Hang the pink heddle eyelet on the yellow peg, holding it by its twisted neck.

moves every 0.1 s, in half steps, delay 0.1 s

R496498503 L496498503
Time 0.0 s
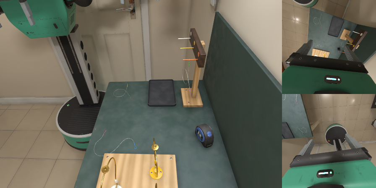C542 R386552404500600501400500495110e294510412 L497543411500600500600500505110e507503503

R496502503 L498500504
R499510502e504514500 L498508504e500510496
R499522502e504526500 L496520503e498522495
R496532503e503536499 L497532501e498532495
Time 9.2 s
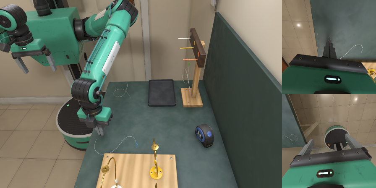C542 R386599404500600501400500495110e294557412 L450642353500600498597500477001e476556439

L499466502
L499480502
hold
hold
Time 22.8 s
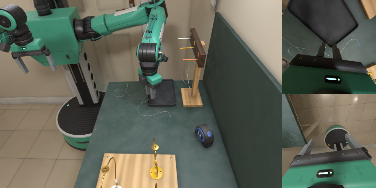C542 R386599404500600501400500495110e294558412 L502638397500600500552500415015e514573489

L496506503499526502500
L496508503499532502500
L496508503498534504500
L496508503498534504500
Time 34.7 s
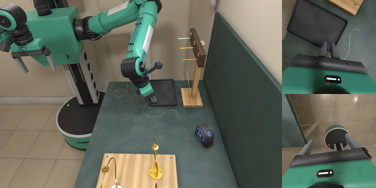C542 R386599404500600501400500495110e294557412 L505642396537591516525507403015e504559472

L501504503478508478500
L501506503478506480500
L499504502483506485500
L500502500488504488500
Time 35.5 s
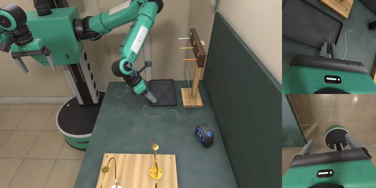C542 R386600404500600501400500495110e294557412 L506645395558581492516480403015e506560478

hold
hold
L499496502500500500497
L499496502500500500496
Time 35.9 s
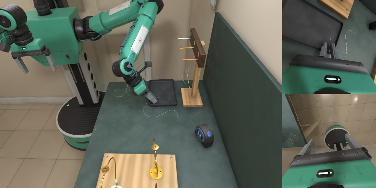C542 R386599404500600501400500495110e294557412 L506645396558581493516480403013e506560478

L497498501498500499497
hold
L498498504500500500497
hold
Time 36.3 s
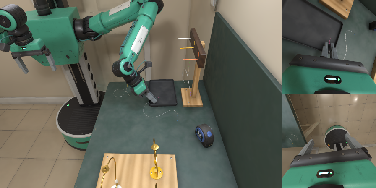C542 R386599404500600501400500495110e294557412 L506645395558581492516480403001e506560478

hold
hold
hold
hold
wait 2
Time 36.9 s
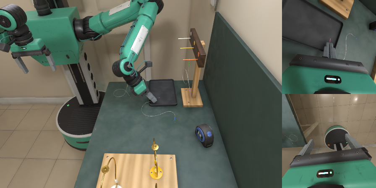C542 R386599404500600501400500495110e294557412 L506645396558581492516480403001e506560478

hold
hold
hold
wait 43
L499478502499502497500
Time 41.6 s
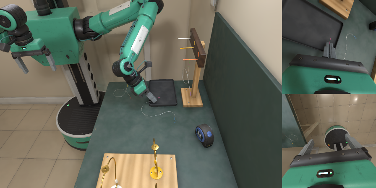C542 R386599404500600501400500495110e294557412 L506645396558581492516480403001e506560478

L499460502498504495500
L498456504492510489500
L500460504487516480500
L503462504485518477500e508504524
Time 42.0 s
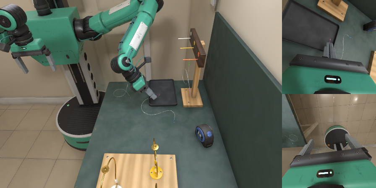C542 R386599404500600501400500495110e294557412 L506638396562577485509475404001e507558483

L501464503484520474500e510508525
L501466503484520474500
L503466504484520474500
L504466504482522473500
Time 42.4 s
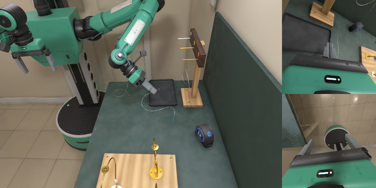C542 R386599404500600501400500495110e294558412 L507630396572561467488464408001e510560490

L504466504483522471500
L503464504485520472500
L504464502484520474500
L505466503482520473500
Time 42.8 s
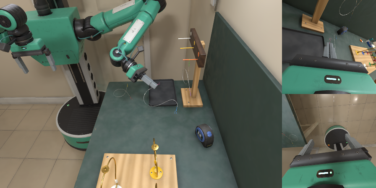C542 R386599404500600501400500495110e294558412 L508624396575543450468458415001e512563496

L504466504482520473500
L504464504484522474500
L507462504482522473500
L507464504482520473500
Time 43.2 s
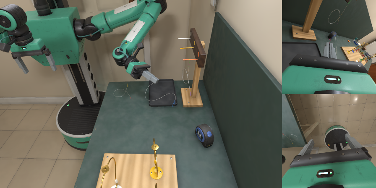C542 R386600404500600501400500495110e294558412 L509617397572521434446457428001e514566505

L507464504484520474500
L507464504484520474500
L509464504482520473500
L510464503482520473500
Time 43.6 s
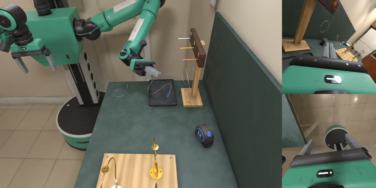C542 R386599404500600501400500495110e294558412 L511608397561494421425463445001e512559511

L510462503482520473500
L510462503484522474500
L512462504484522474500e493484505
L512462504482520473500e496492500
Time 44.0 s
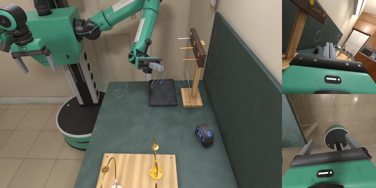C542 R386599404500600501400500495110e294558412 L514601397543473414411474463001e510555514

L514464503482520473500
L517464502482520473500
L517464502484520474500
L519468503487518478500
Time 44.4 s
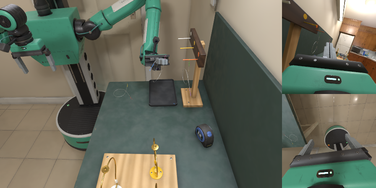C542 R386599404500600501400500495110e294558412 L518593397522455413402489481001e509555514

L521470502489514481500
L523474503492508489500
L523482503496504496500
L515488501
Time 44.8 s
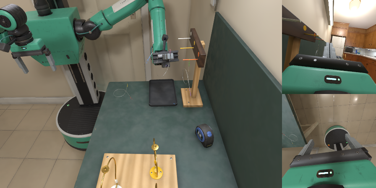C542 R386599404500600501400500495110e294558412 L522588397509448415401499490001e510555515

L508492502
hold
hold
hold
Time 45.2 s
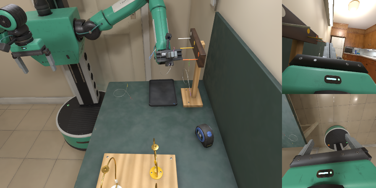C542 R386599404500600501400500495110e294558412 L525587397508447415400500491001e510555515

hold
hold
hold
L485498504
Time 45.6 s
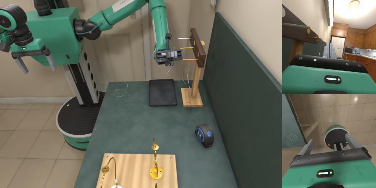C542 R386599404500600501400500495110e294558412 L525587397508447415400500491001e510555515

L471498504e499496493
L459496506505498498500
L452498507513498497500
L458496508521498497500
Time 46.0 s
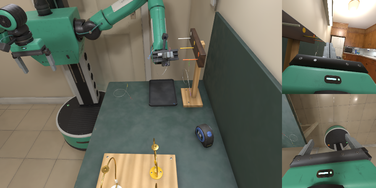C542 R386600404500600501400500495110e294558412 L518587398509450414401501490001e507550515

L471498508529496496500
L479498510533494496500
L484500510535494497500
L487498509535496497500e450438515
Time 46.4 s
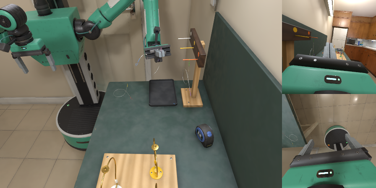C542 R386599404500600501400500495110e294558412 L512587399511470405401506487001e497535517

L488498510535498497500e455452527
L492498512536498500500e461462534
L495498511536498500500e466470537
L496496509536500500500e471478537
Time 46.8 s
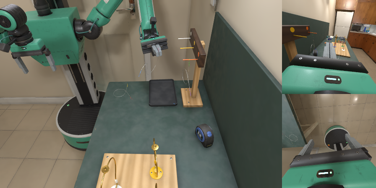C542 R386599404500600501400500495110e294558412 L511587401513496401401510487001e488525525

L496496509535500502500e477488538
L500496509535500502500e490502542
L502496510535502502500e508522546
L503496508537504503500e531548551
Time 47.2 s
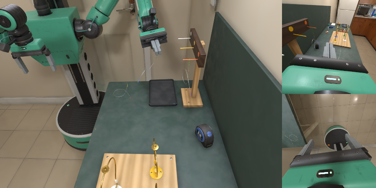C542 R386600404500600501400500495110e294558412 L511587402513520403401512489001e484524532

L505496507537502503500
L510496507535500502500e573606538
L512496508534502504500e559586512
L512496508535504506500e537546485
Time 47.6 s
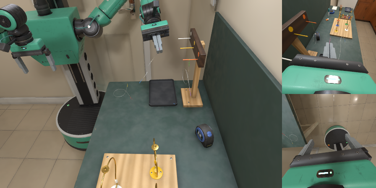C542 R386599404500600501400500495110e294558412 L513586403511545411401512494001e495541543

L510494507537504507500e524520470
L513494506535504506500e518506460
L515494505535506506500
L519494507535506506500
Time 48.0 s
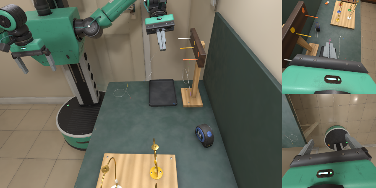C542 R386600404500600501400500495110e294558412 L516586405506567426400508499001e501547538

L520496505532504507500
L521494504528504507500
L523496503521502506500
L523498503513502502500
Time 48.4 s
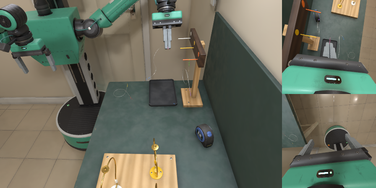C542 R386600404500600501400500495110e294558412 L521585405499584445400502504001e503545528

L519500503
L510498503500500500500
L504498502
hold
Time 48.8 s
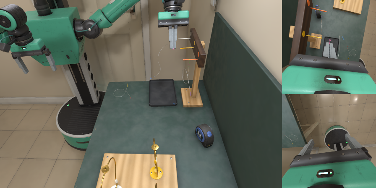C542 R386599404500600501400500495110e294558412 L525586405497587450400500505001e504546524

L499496502
hold
hold
hold
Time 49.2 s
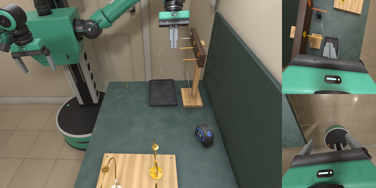C542 R386599404500600501400500495110e294558412 L526585405497587450400500505001e504546524

hold
hold
L506498501
L515498501
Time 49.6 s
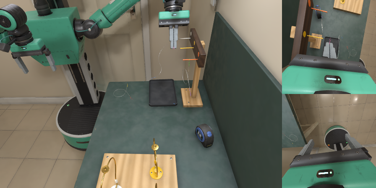C542 R386599404500600501400500495110e294558412 L526585405497587450400500505001e504546524

L520498501
L517498502
L508498502
L504498502
